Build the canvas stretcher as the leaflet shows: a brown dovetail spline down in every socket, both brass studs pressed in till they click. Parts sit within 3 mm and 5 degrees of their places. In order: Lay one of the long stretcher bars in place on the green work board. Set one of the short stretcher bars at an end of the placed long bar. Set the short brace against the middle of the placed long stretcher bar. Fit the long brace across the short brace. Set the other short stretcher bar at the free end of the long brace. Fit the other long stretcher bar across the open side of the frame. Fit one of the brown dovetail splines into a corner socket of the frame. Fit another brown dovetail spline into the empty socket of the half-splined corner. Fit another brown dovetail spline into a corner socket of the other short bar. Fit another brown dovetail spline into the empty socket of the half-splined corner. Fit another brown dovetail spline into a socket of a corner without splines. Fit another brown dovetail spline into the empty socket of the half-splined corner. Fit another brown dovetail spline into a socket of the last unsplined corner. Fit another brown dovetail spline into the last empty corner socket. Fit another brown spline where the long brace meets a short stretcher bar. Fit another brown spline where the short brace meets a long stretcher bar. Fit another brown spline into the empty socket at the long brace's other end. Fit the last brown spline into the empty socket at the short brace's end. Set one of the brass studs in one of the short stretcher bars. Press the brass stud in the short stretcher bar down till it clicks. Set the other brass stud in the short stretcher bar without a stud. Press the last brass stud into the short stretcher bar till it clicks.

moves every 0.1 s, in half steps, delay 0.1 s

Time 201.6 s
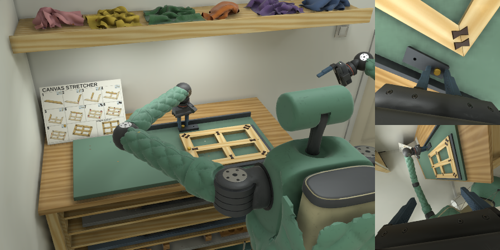C534 R666707644416550481551586503110e785712555 L501784671500600500413500450032e445722557

hold
hold
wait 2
L500494498
L500472498
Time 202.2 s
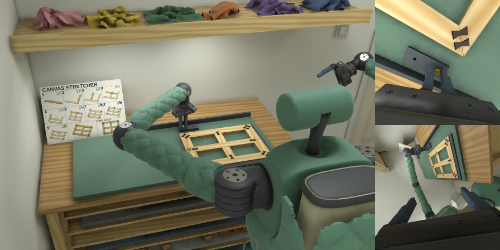C534 R666707644416550481551586503110e785712555 L501784671500600500413500450016e445722557

L505448497e509480510
L534440488e514474517
L565446479e519482520
L590464471e524492525
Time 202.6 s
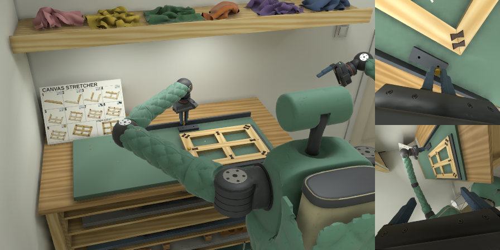C534 R666707644416550481551586503110e785711555 L506775670500600500414500450016e446716558

L598484469e529502530
L602494471e535504535
L602496471
L601498467
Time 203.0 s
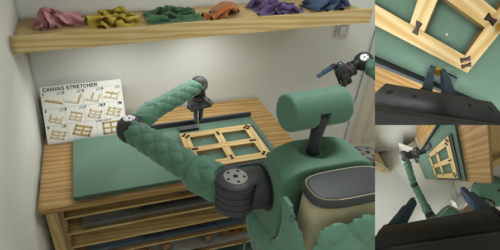C534 R666707644416550481551586503110e785712556 L524772665500600500414500450016e450715562

L601496467
L601498467e546504541
L602498469
L600496469
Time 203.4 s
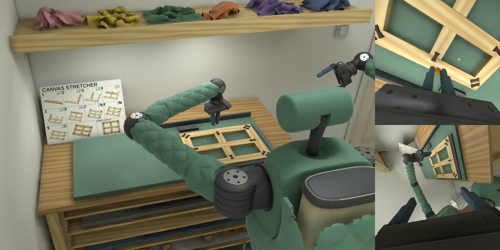C534 R666707644416550481551586503110e785712556 L546772658500600500414500450016e457716568

L604498468
L602498469
L600496469e561502543
Re496502509 L602496469
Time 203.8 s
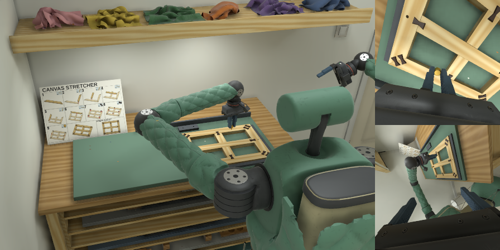C534 R666707644416550481551586503110e785712556 L567772653500600500414500450016e466717576

L602496469
L598500469
L586508472
L565514479
